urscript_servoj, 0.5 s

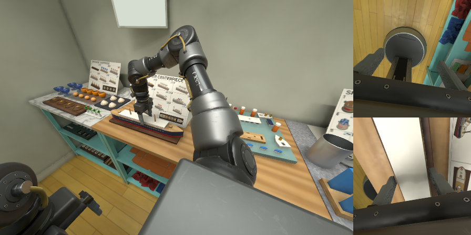R joints -42 136 20 94 -55 30 125, 509 -503 74, 0 0 -100, 5 -100 0, 70. L joints 124 -3 -91 123 -67 26 -138, 316 -20 127, 0 0 -100, 0 -100 0, 110. Torso joints 597. Base. Head -63 35. Camera 90 -78 489, 37 -73 -58, -89 -45 0
servoj([-0.7362, 2.3659, 0.3429, 1.6329, -0.9683, 0.5256, 2.1783]) # right
rq_move(93) # right
servoj([2.1690, -0.0580, -1.5955, 2.1497, -1.1679, 0.4575, -2.4164]) # left
rq_move(0) # left
set_torso([0.597])
set_base([0.000, 0.000, 0.0000])
set_head([-1.0990, 0.6187])

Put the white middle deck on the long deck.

servoj([-0.6797, 2.3726, 0.3322, 1.6397, -1.0026, 0.5596, 2.1644]) # right
rq_move(82) # right
servoj([2.1693, -0.0576, -1.5949, 2.1509, -1.1678, 0.4573, -2.4154]) # left
set_base([0.000, 0.000, 0.0004])
